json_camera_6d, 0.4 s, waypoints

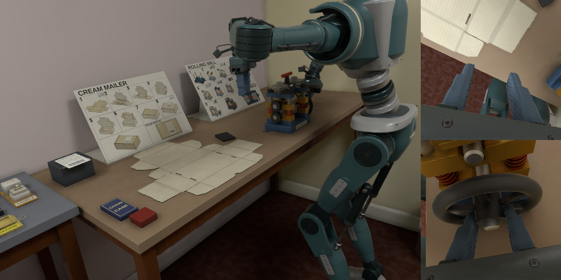R 420 -167 1507, -40 89 -22, -73 -17 66, 33. L 118 -173 1145, 11 93 34, 46 -35 82, 42. Base. Camera 471, -10 -93 -34
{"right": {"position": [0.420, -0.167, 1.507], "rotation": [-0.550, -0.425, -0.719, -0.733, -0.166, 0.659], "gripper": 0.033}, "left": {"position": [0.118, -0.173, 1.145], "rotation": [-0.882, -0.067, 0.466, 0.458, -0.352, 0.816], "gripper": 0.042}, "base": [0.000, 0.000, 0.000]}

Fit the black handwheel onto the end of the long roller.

{"right": {"position": [0.411, -0.164, 1.497], "rotation": [-0.538, -0.441, -0.718, -0.737, -0.167, 0.655], "gripper": 0.000}, "left": {"position": [0.116, -0.171, 1.144], "rotation": [-0.882, -0.066, 0.467, 0.458, -0.354, 0.815], "gripper": 0.042}, "base": [0.000, 0.000, 0.000]}
